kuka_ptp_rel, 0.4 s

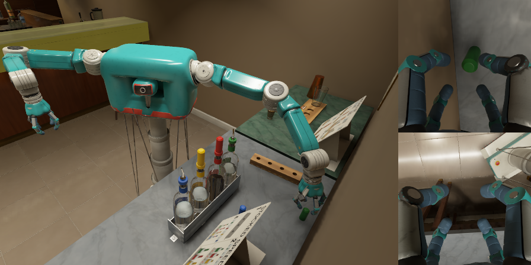R joints 66 84 -58 123 98 -89 -46, 369 -340 269, 0 1 -100, -18 98 1, 56, tips 0 -35 123, 34 0 123, 0 35 123, -35 0 123. L joints 37 84 -66 54 -80 54 -98, 383 759 89, 12 19 -98, 25 -96 -15, 51, tips 0 32 123, 32 0 123, 0 -32 123, -32 0 123. Torso joints 574. Base. Camera 985 440 814, -79 -16 -59, -21 98 2

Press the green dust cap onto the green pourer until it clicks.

R: GRIP(56.5)
L: PTP_REL {A1 -0.98, A2 -3.03, A3 0.14, A4 -3.47, A5 0.61, A6 -1.45, A7 -1.67}
L: GRIP(40.6)
L: SET_thumb({thumb_x 0.0, thumb_y -5.1, thumb_z 0.0})
L: SET_index({index_x -5.8, index_y 0.0, index_z 0.0})
L: SET_middle({middle_x 0.0, middle_y 6.3, middle_z -0.3})
L: SET_ring({ring_x 6.4, ring_y 0.0, ring_z -0.4})
